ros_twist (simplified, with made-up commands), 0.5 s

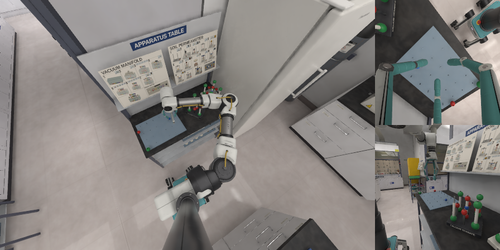R 530 -144 229, 0 0 -100, -38 92 0, 50, tips 0 -32 200, 28 16 199, -27 16 199. Base. Camera 35 -37 1112, 39 -19 -90, -45 -89 0

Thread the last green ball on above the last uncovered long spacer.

twist: {linear: {x: -0.058, y: 0.224, z: -0.029}, angular: {x: 0.00, y: 0.00, z: 0.00}}
gripper: {position: 0.051}
thumb: {thumb_x: 0.000, thumb_y: 0.000, thumb_z: 0.000}
index: {index_x: 0.000, index_y: 0.000, index_z: 0.000}
middle: {middle_x: 0.000, middle_y: 0.000, middle_z: 0.000}
cmd_vel: {linear: {x: 0.000, y: 0.000}, angular: {z: 0.000}}
